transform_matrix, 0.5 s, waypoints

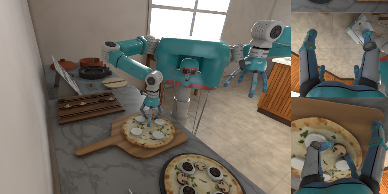R 410 -164 894, 0 -1 -100, -11 99 -1, 43, tips 0 -28 123, 88 0 115, 0 29 123, -88 0 116. L 435 217 1137, 0 0 -100, 0 -100 0, 126, tips 0 73 123, 73 0 123, 0 -73 123, -73 0 123. Base. Camera 1115 -53 1375, -87 -18 -46, -23 97 6
right matrix: -0.994 -0.111 0.001 0.410 -0.111 0.994 -0.005 -0.164 0.000 -0.005 -1.000 0.894; gripper: 0.043; thumb: 0.000 -0.028 0.123; index: 0.088 0.000 0.115; middle: 0.000 0.029 0.123; ring: -0.088 0.000 0.116
left matrix: 1.000 0.000 -0.002 0.435 0.000 -1.000 0.000 0.217 -0.002 0.000 -1.000 1.137; gripper: 0.126; thumb: 0.000 0.073 0.123; index: 0.073 0.000 0.123; middle: 0.000 -0.073 0.123; ring: -0.073 0.000 0.123
base: 0.000 0.000 0.000

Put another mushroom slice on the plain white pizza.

right matrix: -0.994 -0.110 0.001 0.409 -0.110 0.994 -0.006 -0.165 0.000 -0.006 -1.000 0.907; gripper: 0.046; thumb: 0.000 -0.030 0.123; index: 0.095 0.000 0.109; middle: 0.000 0.030 0.123; ring: -0.096 0.000 0.109
left matrix: 1.000 0.000 -0.001 0.435 0.000 -1.000 0.000 0.216 -0.001 0.000 -1.000 1.137
